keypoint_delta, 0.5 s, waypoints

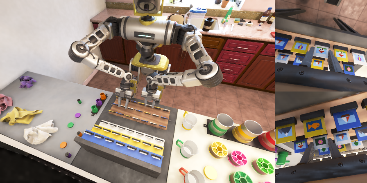R -122 700 470, -18 84 -52, 95 0 -32, 38. L 57 700 471, -7 98 -21, 94 0 -33, 38. Base. Camera 714, -2 76 65, 100 3 0

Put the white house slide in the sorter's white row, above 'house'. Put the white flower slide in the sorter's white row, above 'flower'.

R499475495504501498496501501 L500470492496500501504500498 B500500500
